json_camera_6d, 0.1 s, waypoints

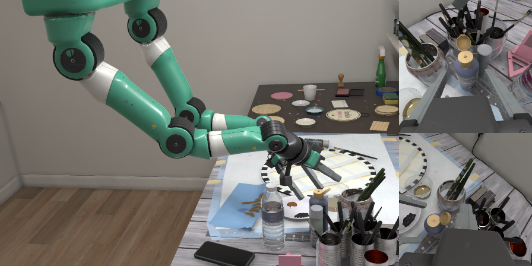R 367 119 1296, 76 46 47, 44 16 -88, 0. L 321 169 1402, 50 77 -38, -81 28 -51, 70. Base. Camera 827, -9 -93 -36
{"right": {"position": [0.367, 0.119, 1.296], "rotation": [0.479, -0.874, 0.081, 0.445, 0.162, -0.881], "gripper": 0.000}, "left": {"position": [0.321, 0.169, 1.402], "rotation": [0.290, -0.569, -0.770, -0.814, 0.277, -0.511], "gripper": 0.070}, "base": [0.000, 0.000, 0.000]}

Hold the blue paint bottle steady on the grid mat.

{"right": {"position": [0.367, 0.119, 1.296], "rotation": [0.481, -0.874, 0.070, 0.434, 0.168, -0.885], "gripper": 0.000}, "left": {"position": [0.321, 0.169, 1.402], "rotation": [0.299, -0.567, -0.768, -0.806, 0.281, -0.521], "gripper": 0.070}, "base": [0.000, -0.001, 0.000]}
